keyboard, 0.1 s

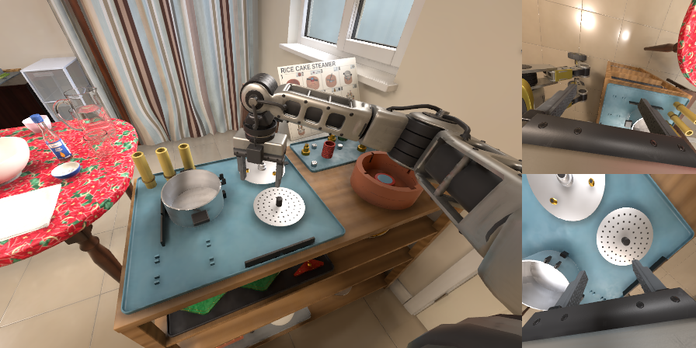R -2 345 391, 0 100 -1, 96 -1 -30, 80. L -332 205 98, 0 100 0, -33 0 95, 110. Base. Head -22 40. Camera 478, 0 65 76, 100 0 0

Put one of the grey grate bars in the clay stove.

R> a26 r1 s7 q4
